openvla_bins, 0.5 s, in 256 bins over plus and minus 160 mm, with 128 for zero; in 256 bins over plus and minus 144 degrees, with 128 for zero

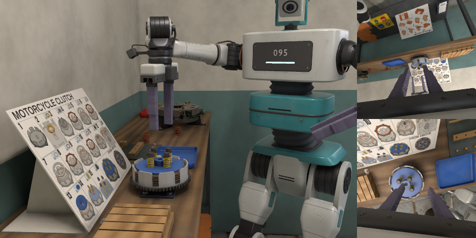R -48 11 949, 1 98 20, 46 -19 87, 70. L 334 32 807, -82 45 36, -30 20 -93, 40. Base. Camera 1196, -2 -98 -20

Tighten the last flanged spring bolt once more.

153 90 144 128 107 123 139 128 128 128 128 128 128 80 128 128 128
